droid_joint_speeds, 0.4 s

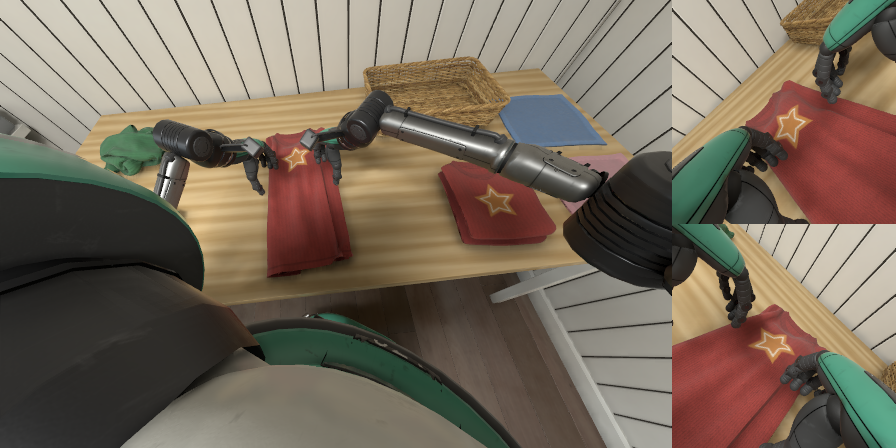R joints 83 -3 -94 72 67 -46 30, 457 243 71, -10 8 -99, 58 81 1, 69, tips 15 4 125, 21 89 125, 4 89 125, -12 89 122, -27 89 109. L joints -16 24 29 135 34 -82 13, 372 371 72, 2 -10 -99, -97 -23 0, 70, tips 15 -5 125, 21 -89 126, 4 -89 125, -13 -90 122, -27 -88 109. Torso joints 256. Base. Head 26 54. Camera 111 32 492, 43 25 -87, 43 -90 -5

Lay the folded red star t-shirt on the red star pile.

[-0.20, -0.06, 0.03, -0.09, -0.22, 0.02, -0.01, 0.27, 0.000, 0.000, 0.000, 0.000, 0.000, 0.000, 0.000, 0.000, 0.000, 0.000, 0.000, 0.000, 0.000, 0.000, 0.000, -0.06, -0.06, -0.15, -0.09, -0.17, 0.17, -0.01, 0.27, 0.000, 0.000, 0.000, 0.000, 0.000, 0.000, 0.000, 0.000, 0.000, 0.000, 0.000, 0.000, 0.000, 0.000, 0.000, 0.001, 0.000, 0.000, 0.000, 0.00, 0.00]
